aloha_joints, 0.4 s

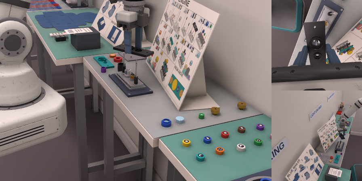R joints 2 12 127 -1 41 72, 452 -15 148, 0 -1 -100, 96 28 0, 45. Torso joints 471. Base. Camera -191 -827 481, 57 70 -42, 78 -62 2
[0.035, 0.208, 2.215, -0.009, 0.714, 1.263, 0.41, 0.471, 0.000, 0.000, 0.000]

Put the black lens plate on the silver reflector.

[-0.045, 0.262, 2.176, -0.002, 0.705, 1.835, 0.32, 0.471, 0.000, 0.000, 0.000]
